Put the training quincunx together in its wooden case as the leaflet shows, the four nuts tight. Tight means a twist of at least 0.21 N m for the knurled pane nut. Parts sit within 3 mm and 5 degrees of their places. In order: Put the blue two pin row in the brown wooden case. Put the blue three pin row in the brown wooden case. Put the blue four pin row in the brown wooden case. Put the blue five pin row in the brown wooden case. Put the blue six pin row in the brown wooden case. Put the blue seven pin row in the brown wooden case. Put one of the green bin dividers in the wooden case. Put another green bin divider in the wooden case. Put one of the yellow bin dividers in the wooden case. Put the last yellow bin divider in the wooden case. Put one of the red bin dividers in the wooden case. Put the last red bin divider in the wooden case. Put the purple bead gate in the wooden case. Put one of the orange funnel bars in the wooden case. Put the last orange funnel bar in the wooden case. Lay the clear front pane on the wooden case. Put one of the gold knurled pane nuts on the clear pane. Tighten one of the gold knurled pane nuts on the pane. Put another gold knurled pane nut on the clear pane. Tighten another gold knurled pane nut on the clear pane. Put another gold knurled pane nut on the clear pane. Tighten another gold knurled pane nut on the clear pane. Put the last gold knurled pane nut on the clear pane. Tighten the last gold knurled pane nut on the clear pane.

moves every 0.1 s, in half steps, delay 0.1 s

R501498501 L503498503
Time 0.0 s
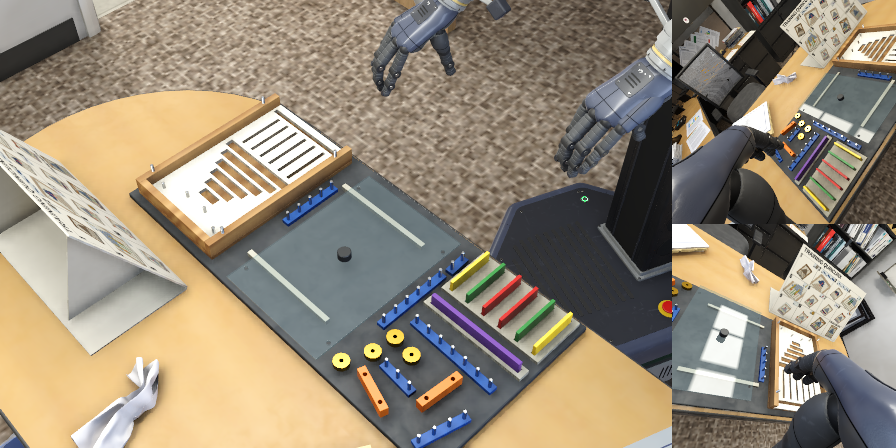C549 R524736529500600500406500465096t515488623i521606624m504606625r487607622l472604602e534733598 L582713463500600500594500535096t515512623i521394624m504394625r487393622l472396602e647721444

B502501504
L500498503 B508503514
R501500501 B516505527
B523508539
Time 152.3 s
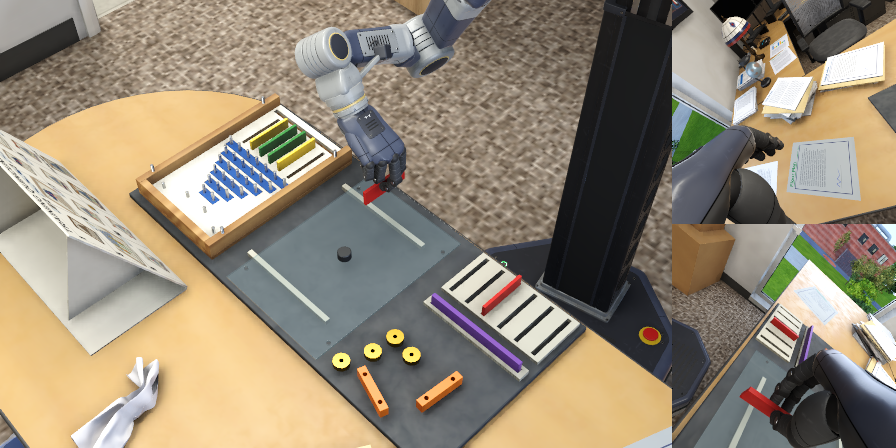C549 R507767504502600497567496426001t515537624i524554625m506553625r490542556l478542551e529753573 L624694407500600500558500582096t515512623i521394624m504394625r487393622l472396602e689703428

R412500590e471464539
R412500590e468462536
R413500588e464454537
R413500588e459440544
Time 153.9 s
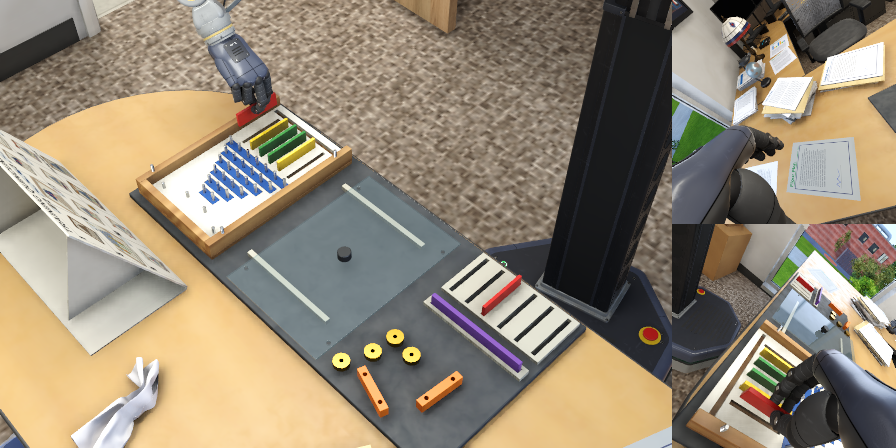C549 R452773558502600497567496426001t515537624i524554625m506553625r490542556l478542551e504723587 L624694407500600500558500582096t515512623i521394624m504394625r487393622l472396602e689703428

hold
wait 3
R503498500
R504498499
hold
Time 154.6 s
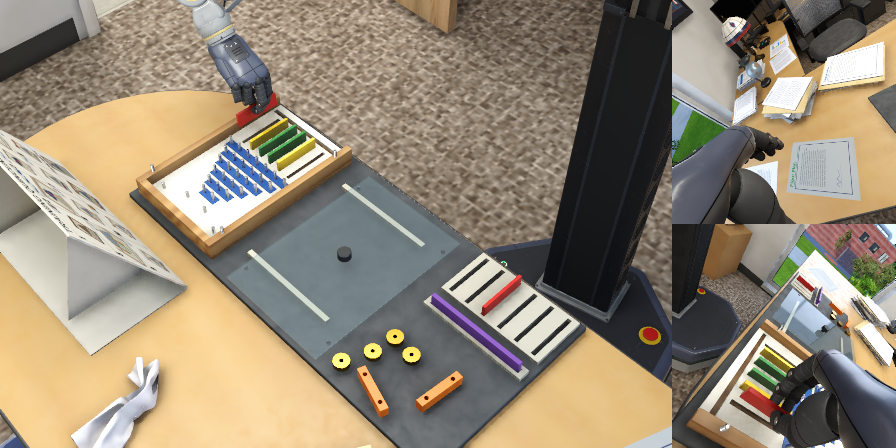C549 R452773558502600497567497426001t515537624i524554625m506553625r490542556l478542551e504723587 L624694407500600500558500582096t515512623i521394624m504394625r487393622l472396602e689702428

hold
hold
R501500501496500498500m500491496r500501500
R501500501493498498500
R500502503487498498500
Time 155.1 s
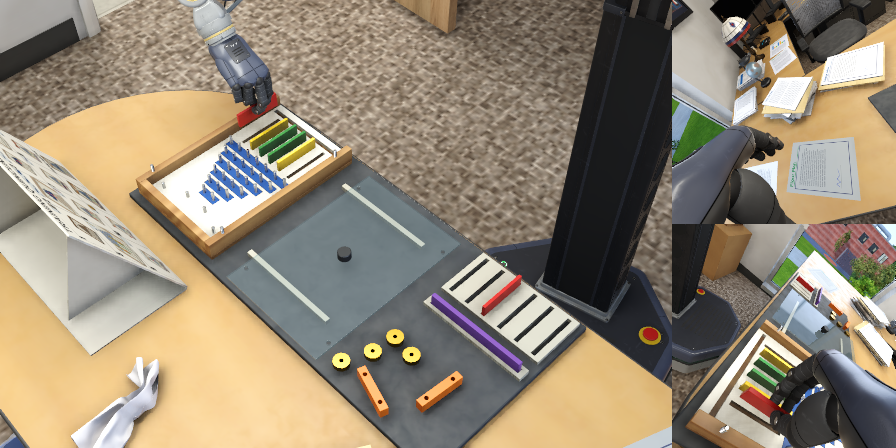C549 R453774558503600496567495426001t515537624i524554625m506553625r490542556l478542551e504723587 L624694407500600500558500582096t515512623i521394624m504394625r487393622l472396602e689702428

R501504504480498497500
R503506506477496497500
R501508504479496498500
R501518504486498497500
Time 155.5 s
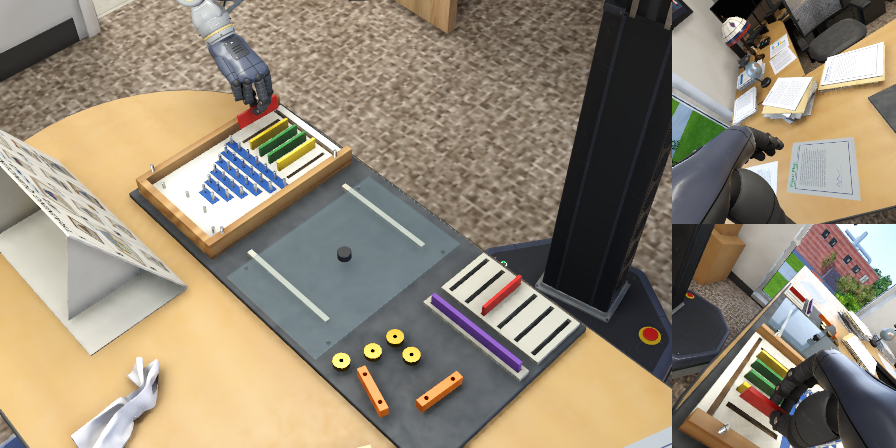C549 R453775558505598483569484429001t515537624i524554625m507553625r490543556l478542551e503723585 L624694407500600500558500582096t515512623i521394624m504394625r487393622l472396602e689702428

R501528504493500498500
R501528501
R501520501
R501514501
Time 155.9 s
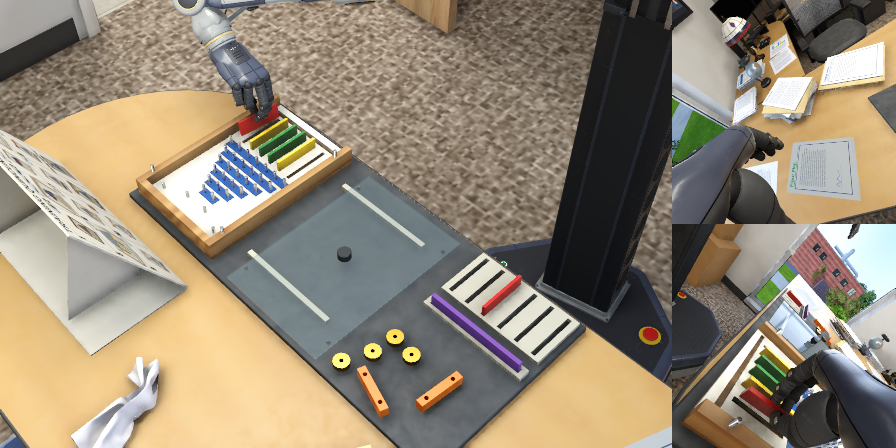C549 R453780558507597476569478431001t515537624i524554625m507553625r490543556l478542551e501724582 L624694407500600500558500582096t515512623i521394624m504394625r487393622l472396602e689703428

R501510501
hold
R500500503
R500500503503500503500
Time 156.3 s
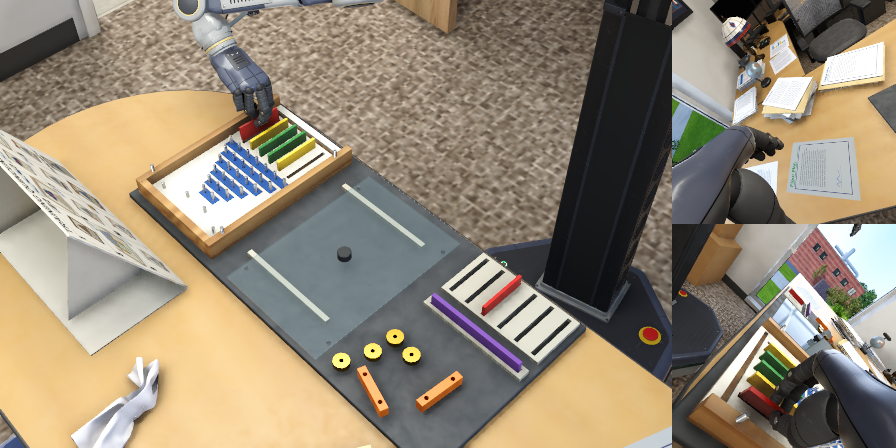C549 R452782559506597476569478431001t515537624i524554625m507553625r490543556l478542551e501724581 L624694407500600500558500582096t515512623i521394624m504394625r487393622l472396602e689702428

R501500501506500506500
R506500500511502509500
R509500497515502513500
R510500496518502516500e539518529
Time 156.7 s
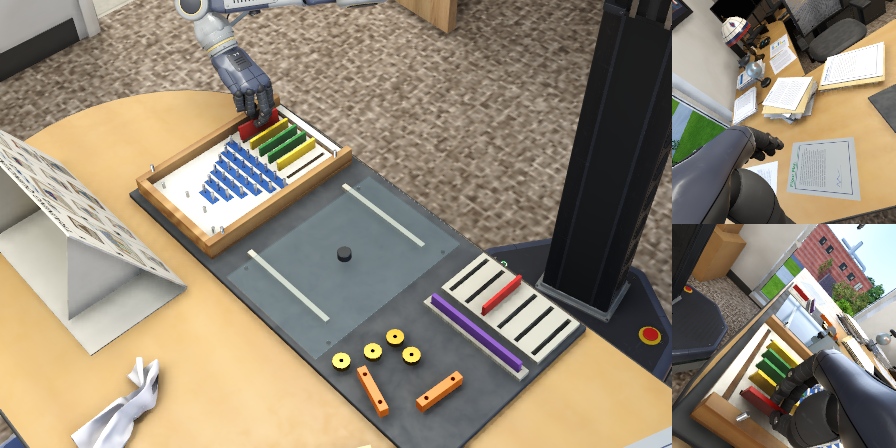C549 R452783559503598481569484430001t516537624i524554625m507553625r490543556l478542551e503726584 L624694407500600500558500582096t515512623i521394624m504394625r487393622l472396602e689702428

R510502493519502515500
R507502496515502507500
R503504500507502499500
R500506500504500490500
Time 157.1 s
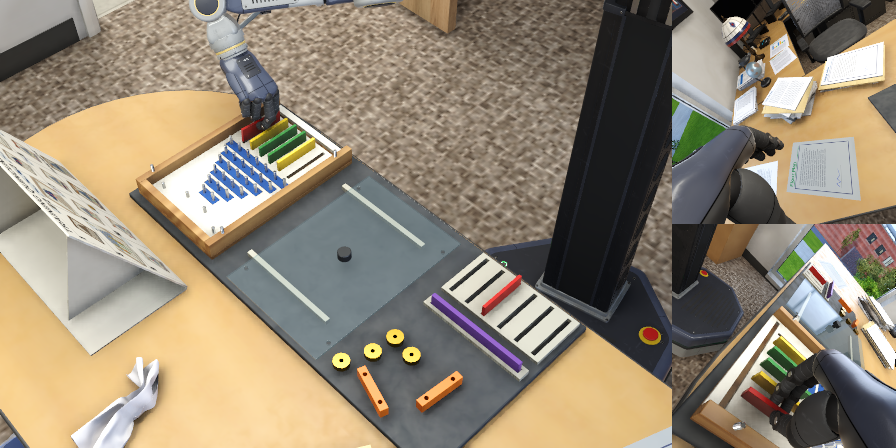C549 R454783558493600494569501428001t515537624i524554625m507553625r490543556l478542551e510729588 L624694407500600500558500582096t515512623i521394624m504394625r487393622l472396602e689702428

R497506500505500487500
R497506500502500487500
R499506501499500490500
R499506501497500494500t502514495i498495498m499492495
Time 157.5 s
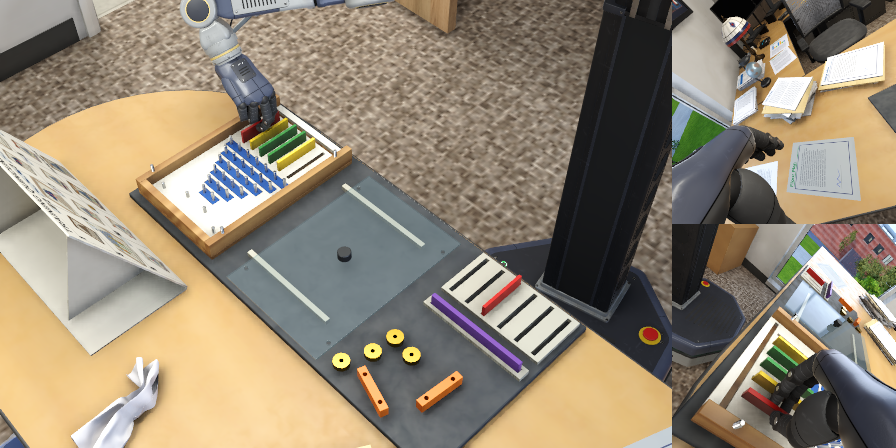C549 R453784558501600497569497428001t515537624i524553625m507553625r490543556l478542551e505727585 L624694407500600500558500582096t515512623i521394624m504394625r487393622l472396602e689702428

hold
hold
hold
Rt502510497i500496499m499494497
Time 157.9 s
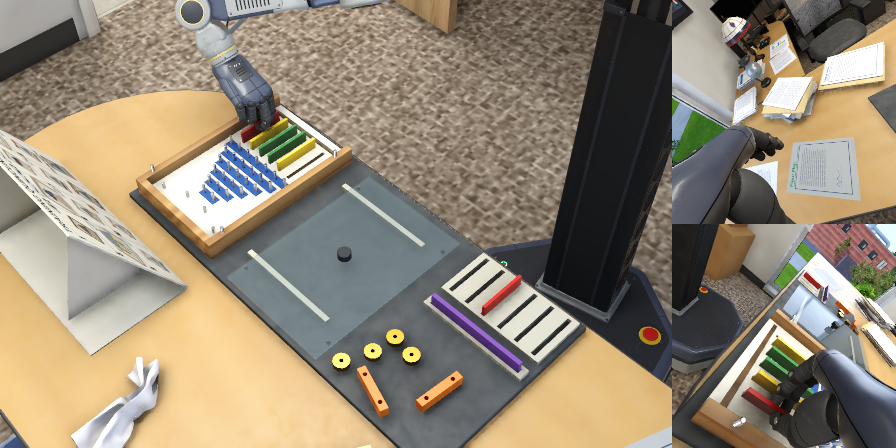C549 R453785558504600495569494428001t515537624i523554625m507553625r490543556l478542551e503726583 L624694407500600500558500582096t515512623i521394624m504394625r487393622l472396602e689703428

R501502501t501504499i500499500m500498499
R501500501t500499500i500501500m500501500
Rt500498500i499502500m500502500
R503500500t500498500i500502500m500502500
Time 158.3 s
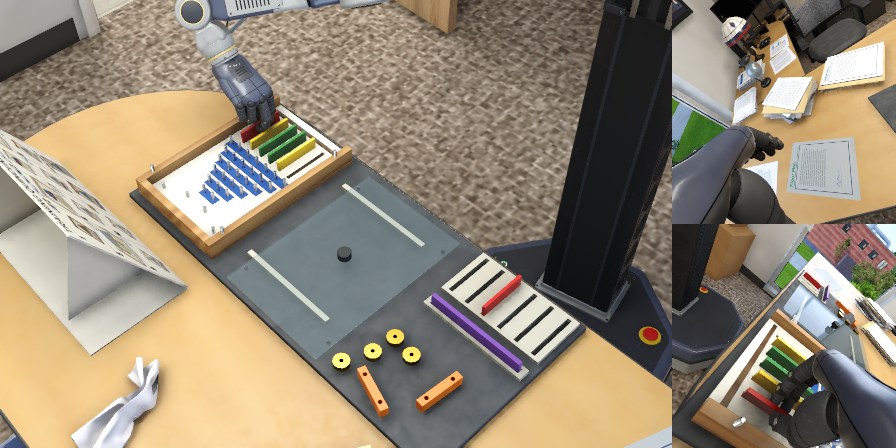C549 R453784558504600496569494428004t515535624i523555625m507554625r490543556l478542551e503726583 L624694407500600500558500582096t515512623i521394624m504394625r487393622l472396602e689703428

R503496500m500502500
R500488500
R501478499t500499500i500503500m500504500
R507460496i500503500m500505500r500498504l500499501
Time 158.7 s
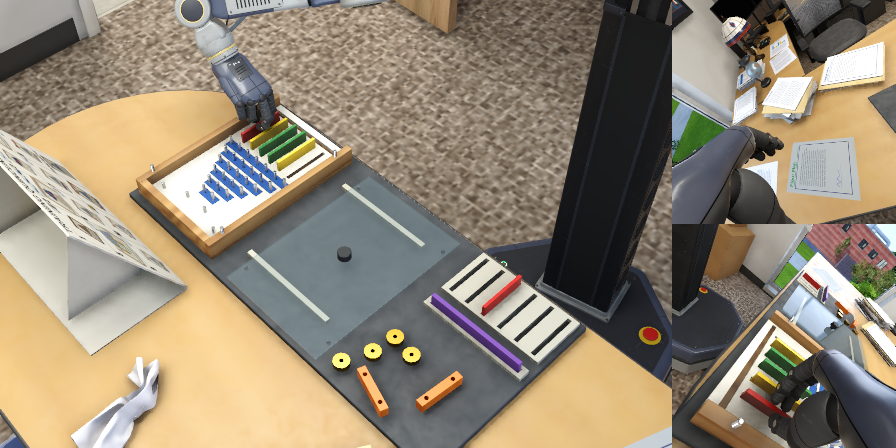C549 R453783558504600496569494428007t515534624i523556625m507556625r490543556l478542551e504726584 L624694407500600500558500582096t515512623i521394624m504394625r487393622l472396602e689702428

R513450490i500503500r500499504l501498505
R527456477r500498507l500498504
R545468460i500501500l500500504e529520516
R561480442r500499505l501499504
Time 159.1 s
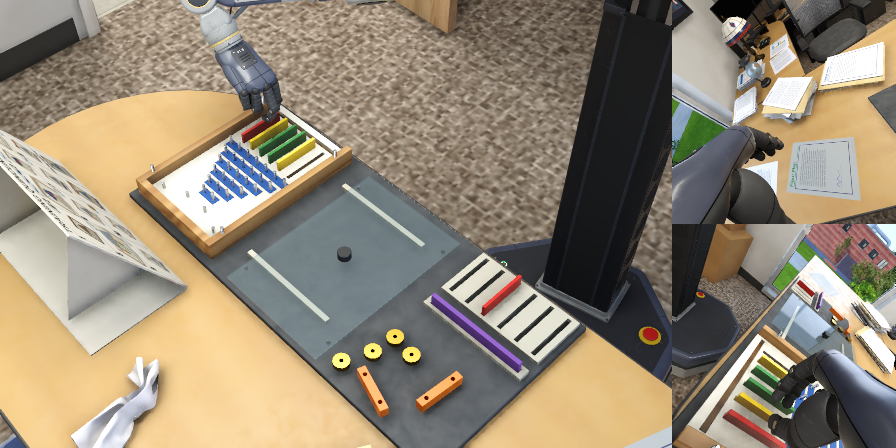C549 R456774555503600496569495428012t515533624i523560625m507561625r490541561l478540554e507727587 L624694407500600500558500582096t515512623i521394624m504394625r487393622l472396602e689702428

R575490428r500500502l501499504
R583496421r500500502
R584498417500500500500e544546486
R587500414e541542483
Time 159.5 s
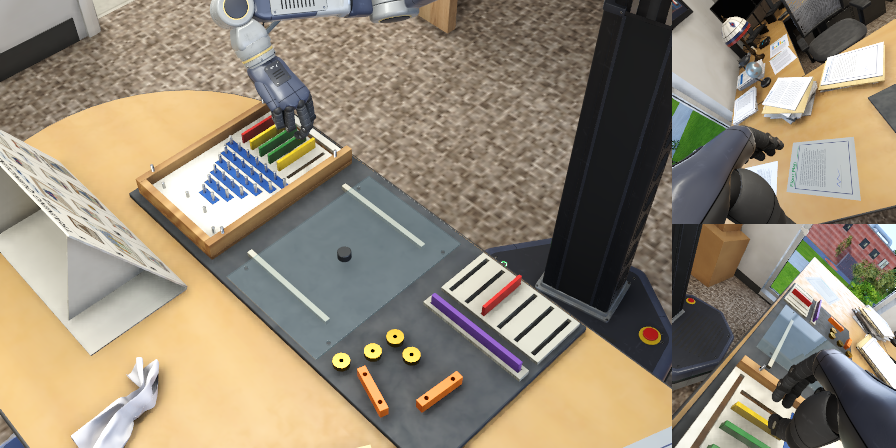C549 R474772538503600496569495428012t515533624i523560625m507561625r490540566l479539559e516736587 L624694407500600500558500582096t515512623i521394624m504394625r487393622l472396602e689702428

R588500416e539542477
R587500417e535540473
R587498417499502499500e530536468
R587498417e528534465
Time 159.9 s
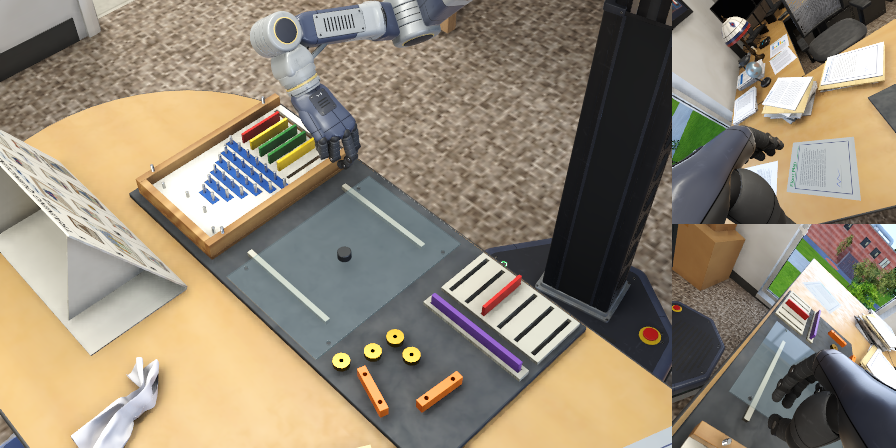C549 R491772521503600496569496428012t515533624i523560625m507561625r490540566l479539559e525745582 L624694407500600500558500582096t515512623i521394624m504394625r487393622l472396602e689702428

R587500417
R586500416500500500500
R586498416
R587498417
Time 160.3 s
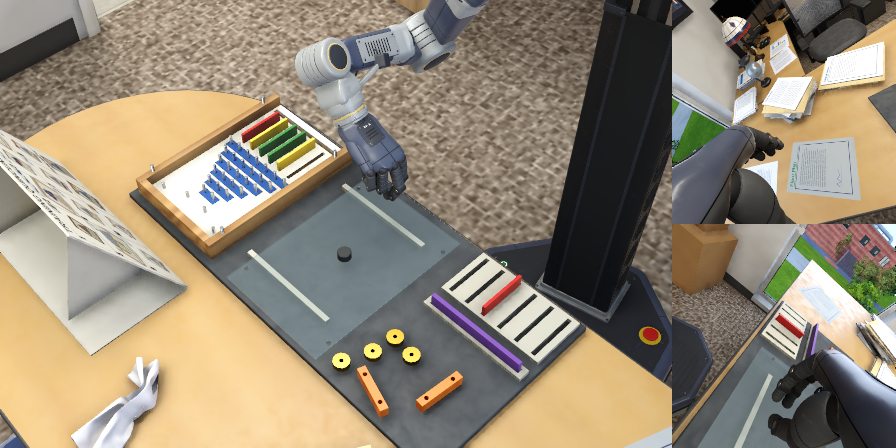C549 R510772502503600497568496427012t515533624i523560625m507561625r490540566l479539559e531753574 L624694407500600500558500582096t515512623i521394624m504394625r487393622l472396602e689702428

R585500419e504514460
R585500419e494510459
R585498419499502501500
R584498417
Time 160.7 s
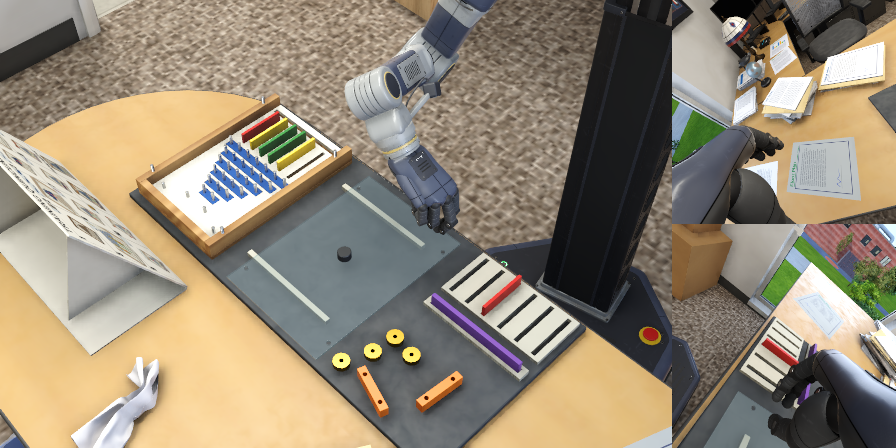C549 R532772481503600497568496427012t515533624i523560625m507561625r490540566l479539559e531756564 L624694407500600500558500582096t515512623i521394624m504394625r487393622l472396602e689702428

R581500420
R572504431
R559506441
R544510456
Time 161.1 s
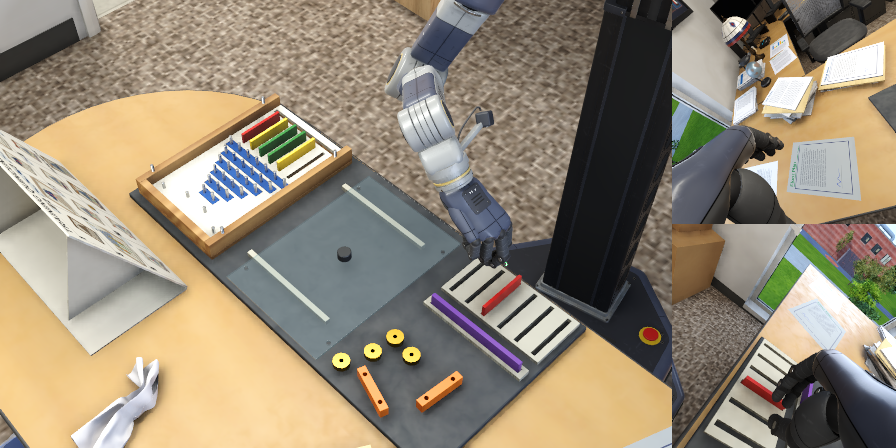C549 R549772464502600498568497427012t515533624i523560625m507561625r490540566l479539559e526756552 L624694407500600500558500582096t515512623i521394624m504394625r487393622l472396602e689702428

R529514470
R516516482
R507514493
R503510500
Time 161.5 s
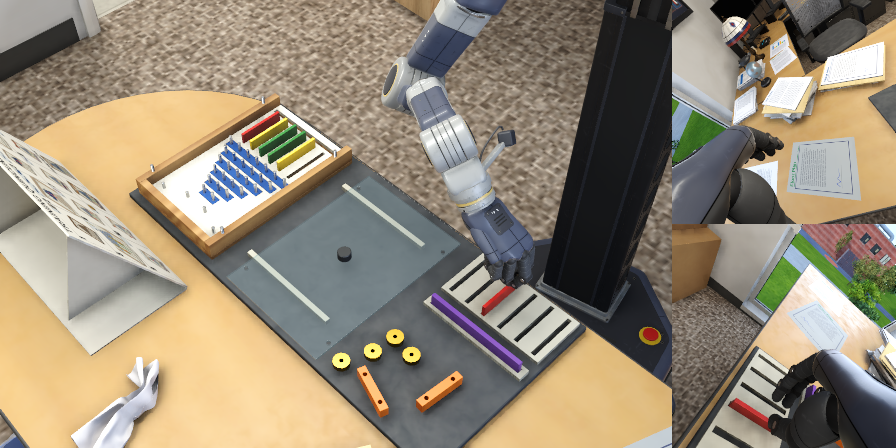C549 R555775457502600497568496427012t515533624i523560625m507561625r490540566l479539559e524756545 L624694407500600500558500582096t515512623i521394624m504394625r487393622l472396602e689702428

R499506501
R499502501500500500500
hold
hold
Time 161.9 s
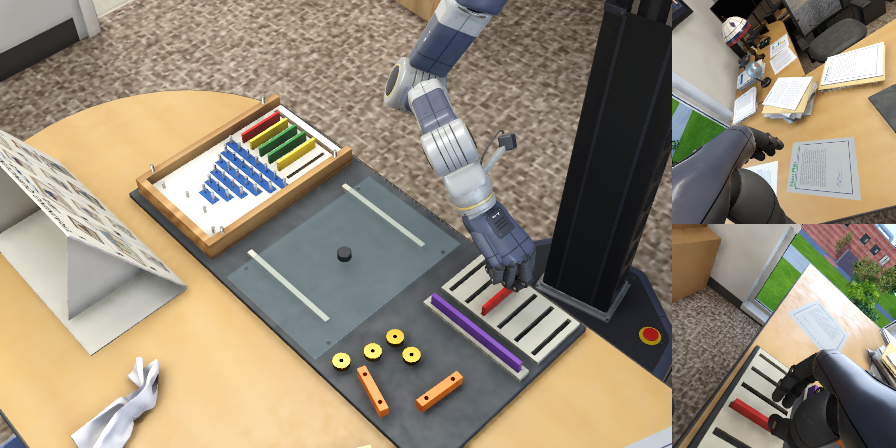C549 R556776457502600497568496426012t515533624i523560625m507561625r490540566l479539559e525756546 L624694407500600500558500582096t515512623i521394624m504394625r487393622l472396602e689702428

hold
hold
R498500504
R497500506
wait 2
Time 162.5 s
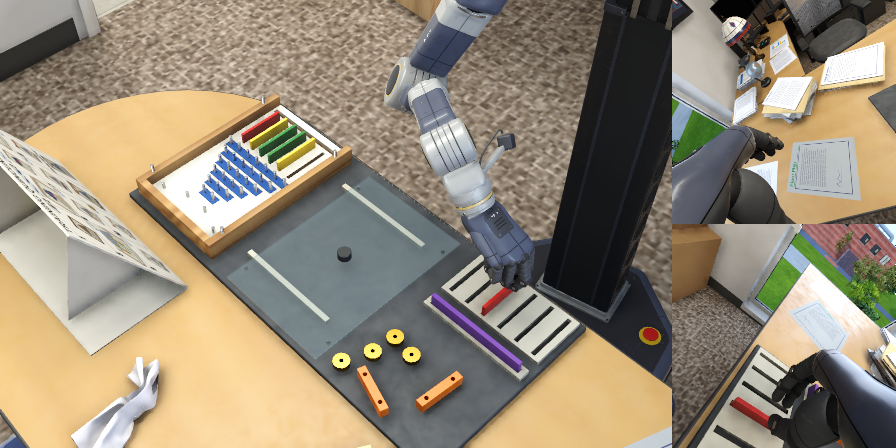C549 R555776457502600497568496426012t515533624i523560625m507561625r490540566l479539559e525756546 L624694407500600500558500582096t515512623i521394624m504394625r487393622l472396602e689702428

hold
R499506501
R499516501
R499526501e508502509
R500530503e511504512
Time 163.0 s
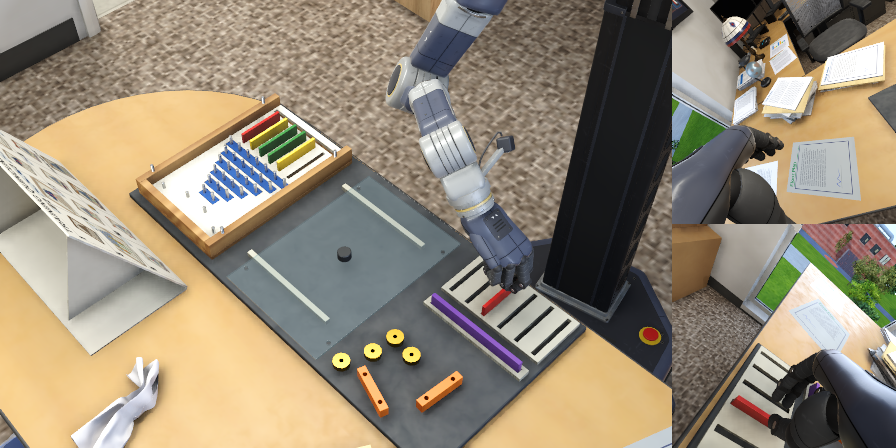C549 R555778457502600497568496426012t515533624i523560625m507561625r490540566l479539559e526757547 L624694407500600500558500582096t515512623i521394624m504394625r487393622l472396602e689702428

R500530503
R501526501t500504500i501496500m500497500
R500518500t500505500m500496500
R500512503i500495500m500496500
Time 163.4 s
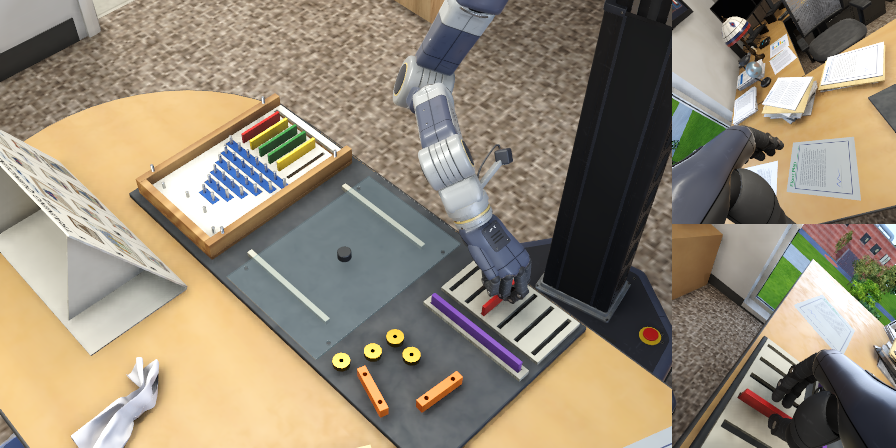C549 R555785457502600497568496426011t515534624i524559625m507560625r490540566l479539559e529758549 L624694407500600500558500582096t515512623i521394624m504394625r487393622l472396602e689703428

Rt500504500i500495500m500496500
Rt500501500i500499500m500496500
Rt500499500m500495501
Rt500505498i499497499m499499499
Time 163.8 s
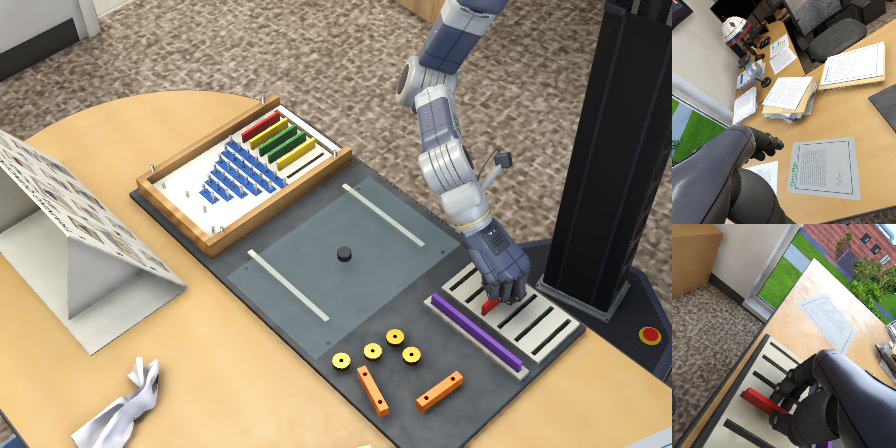C549 R555786457502600497568496426003t515537625i524555626m507556625r490540566l479539559e530758549 L624694407500600500558500582096t515512623i521394624m504394625r487393622l472396602e689702428

Rt501512496i498494498m499498498r500500498l500501498
Rt501517494i498492497m499496496r500500497l501500497
Rm500494497r500500497l501501497
R500490503t502514495r500500497l501501498
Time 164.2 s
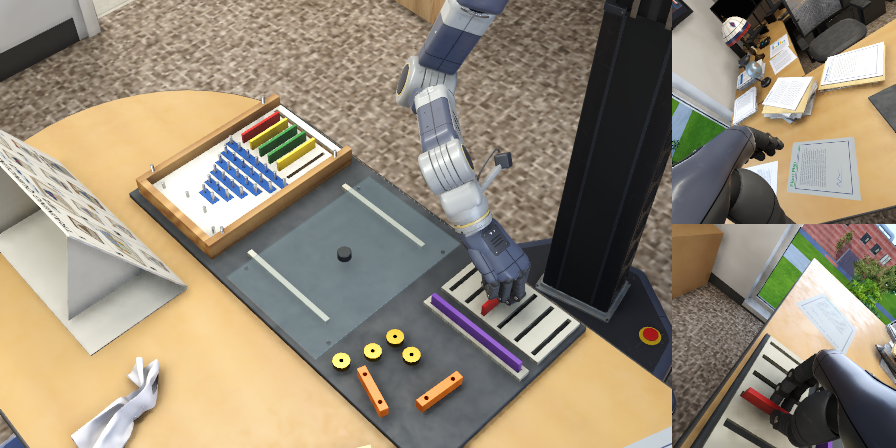C549 R555786457502600497568496427002t515538624i524555626m506555625r490540564l479539557e530758549 L624694407500600500558500582096t515512623i521394624m504394625r487393622l472396602e689703428

R500476503r500500497l501500498
R499456501r500500497l500500498
R497442503
R491438511m499494497r500501497l500500498
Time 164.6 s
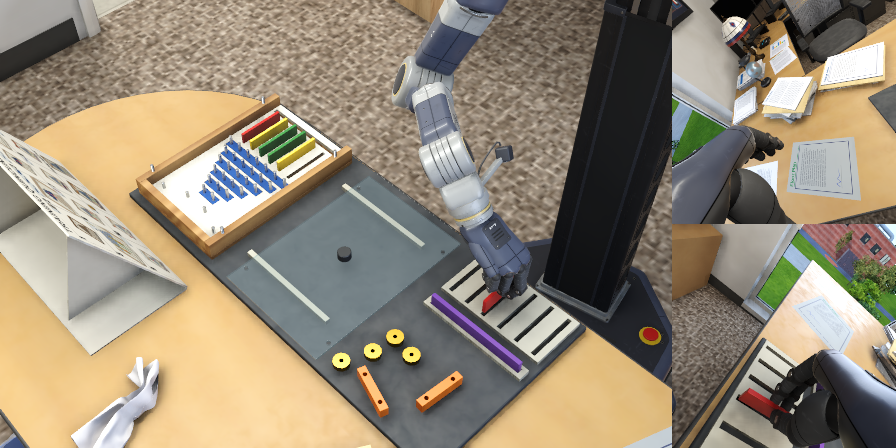C549 R555781457502600497568496426001t515539624i524554625m507555625r490540561l479540555e527757548 L624694407500600500558500582096t515512623i521394624m504394625r487393622l472396602e689702428

R484442521
R467454535r500501497l500501498
R448468550
R430482569e511502553
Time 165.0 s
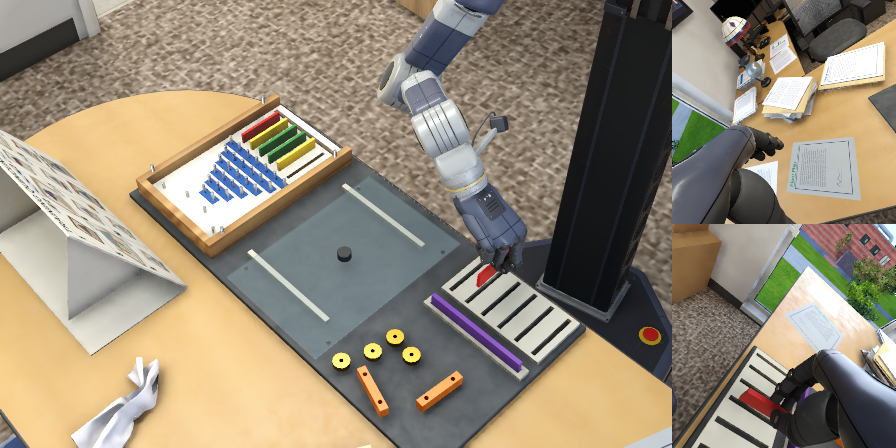C549 R551769461502600497568496426001t515538624i524554625m506555625r490541558l479540552e522755547 L624694407500600501558500582096t515512623i521394624m504394625r487393622l472396602e689702428

R419494583r500501499l500501499e523502561
R412500587e527500560
R410500588e520496553
R409502590r499501499e512492547
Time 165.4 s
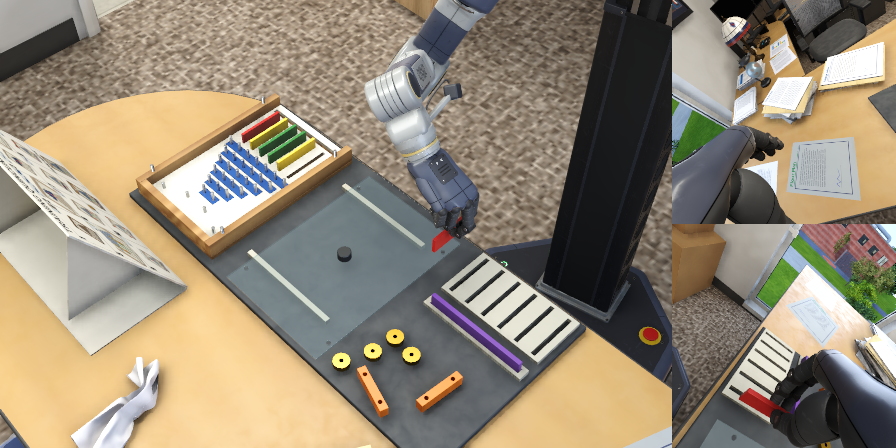C549 R533766478502600496567496426001t515539624i524554625m506555625r490542556l478541551e528756560 L624694407500600500558500582096t515512623i521394624m504394625r487393622l472396602e689702428

R409502590503500500500e502488545
R409502590e492482544
R407502591e485478542
R409500590e479474542
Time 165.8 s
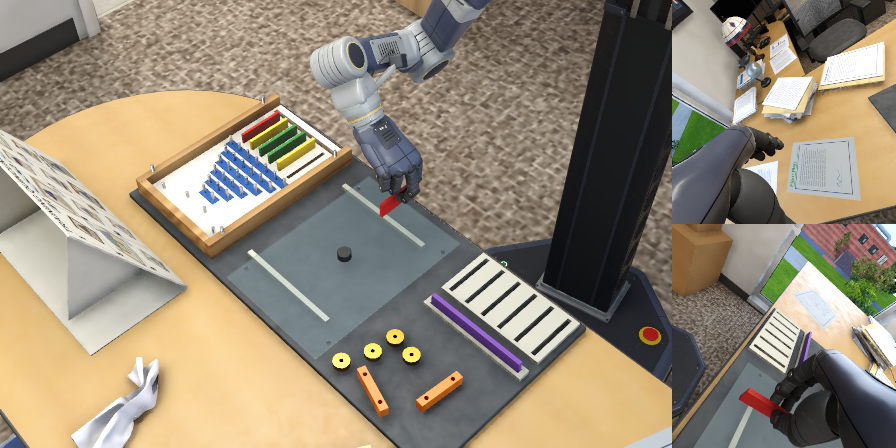C549 R513767497502600497567496426001t515539624i524554625m506555625r489543556l478542551e529753570 L624694407500600500558500582096t515512623i521394624m504394625r487393622l472396602e689703428

R409500590e475470540
R410500588e472466538
R413502586e469464535
R420506579e471466528
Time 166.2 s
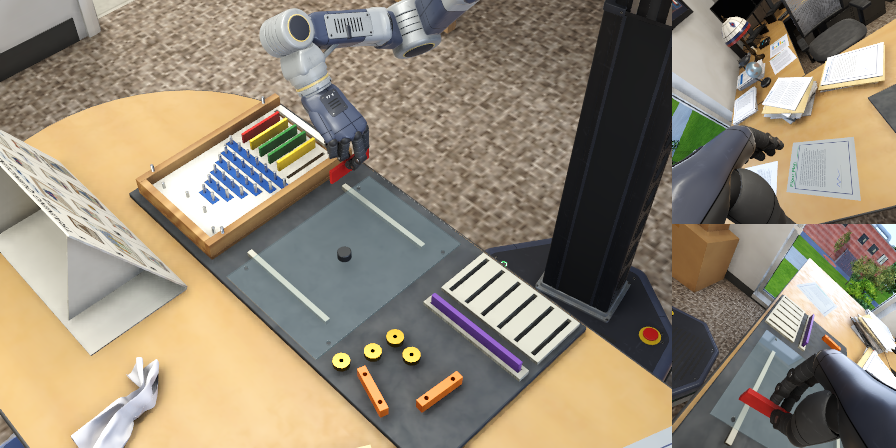C549 R493767517503600497567496426001t515539624i524554625m506555625r489543556l478542551e524747579 L624694407500600500558500582096t515512623i521394624m504394625r487393622l472396602e689702428

R432508568e474470522
R449514551
R467520535
R481520521
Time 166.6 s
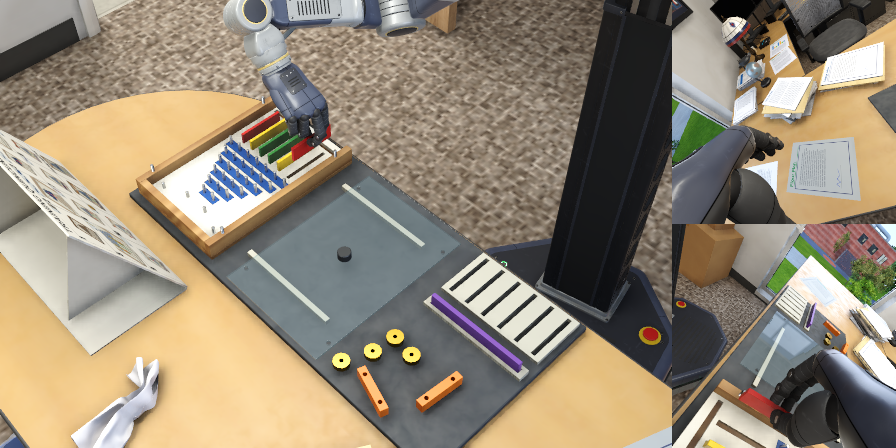C549 R477769532503600497567496426001t515539624i524554625m506555625r489543556l478542551e519741584 L624694407500600500558500582096t515512623i521394624m504394625r487393622l472396602e689703428

R493518510
R497512503
R500506500
hold
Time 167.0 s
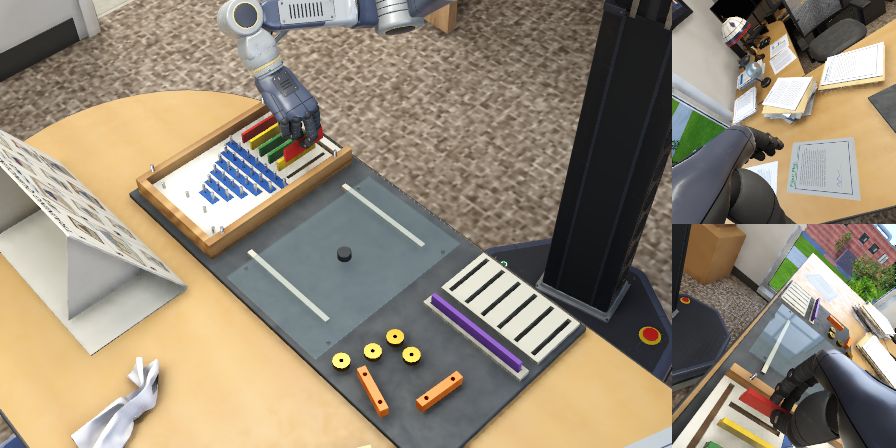C549 R475773534503600497568496426001t515539624i524554625m506555625r489543556l478542551e518740584 L624694407500600500558500582096t515512623i521394624m504394625r487393622l472396602e689703428

hold
hold
Rt501513496i498492497
hold
R503498500
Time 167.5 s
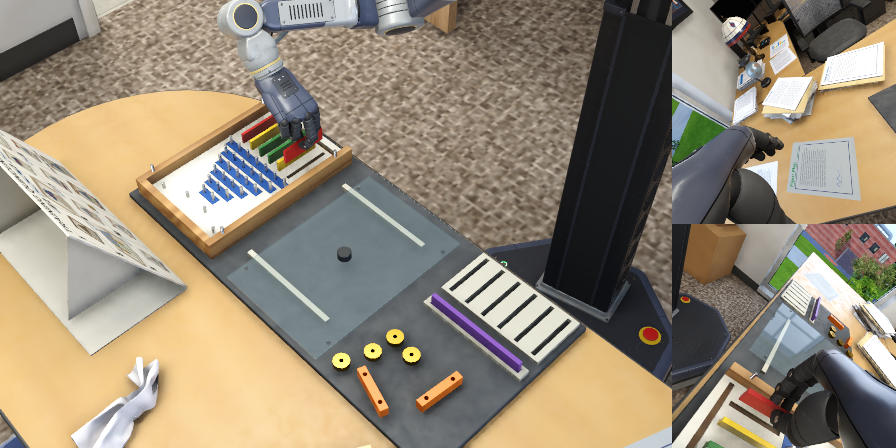C549 R475773534502600497567497426001t515539624i524554625m506555625r489543556l478542551e518740584 L624694407500600500558500582096t515512623i521394624m504394625r487393622l472396602e689702428

hold
hold
hold
R503500500500500503500
R503500500503502506500
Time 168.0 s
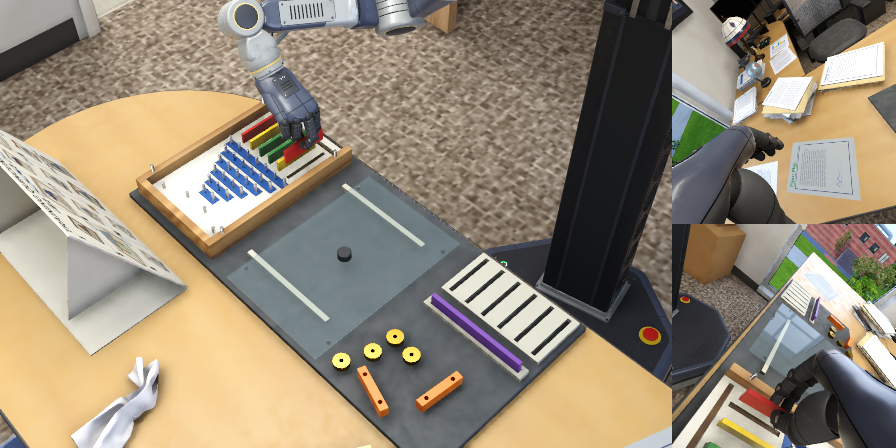C549 R475773534502600497567497426001t515538624i523554625m506555625r489543556l478542551e518740584 L624694407500600500558500582096t515512623i521394624m504394625r487393622l472396602e689702428

R504502499504502510500
R507504499507502516500
R509506497511504520500
R509506497511506523500
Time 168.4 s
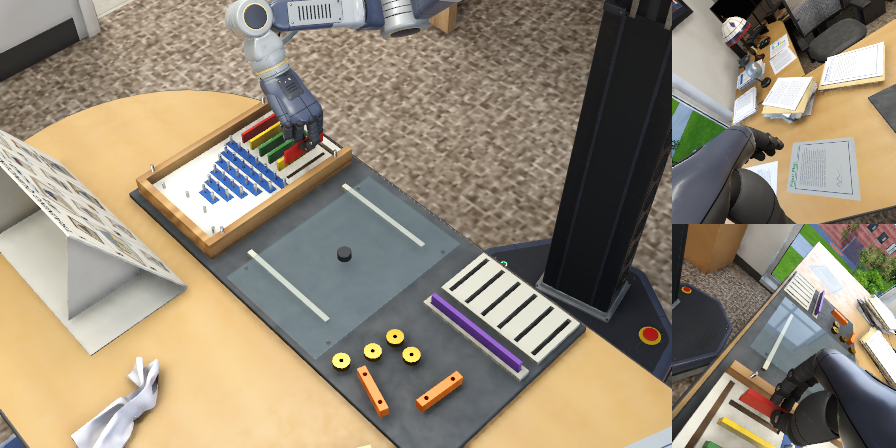C549 R475774534495600501566504425001t515538624i523554625m506555625r489543556l478542551e521742584 L624694407500600500558500582096t515512623i521394624m504394625r487393622l472396602e689702428

R506506497509504521500
R504506499508502517500
R504518499505502509500e516506502
R504530499e516506499
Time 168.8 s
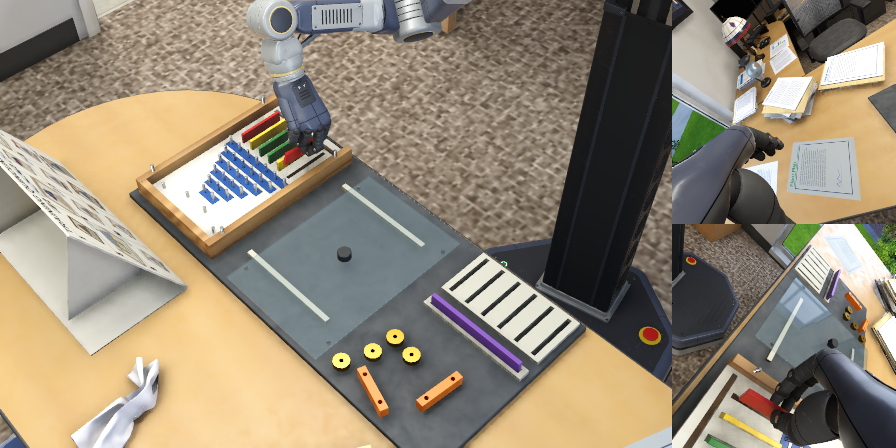C549 R476775533479597509562520424001t515538624i523554625m506555625r489543556l478542551e527745584 L624694407500600500558500582096t515512623i521394624m504394625r487393622l472396602e689702428

R503528500e513508496
R501520501e509506497
R501512501
R503508500
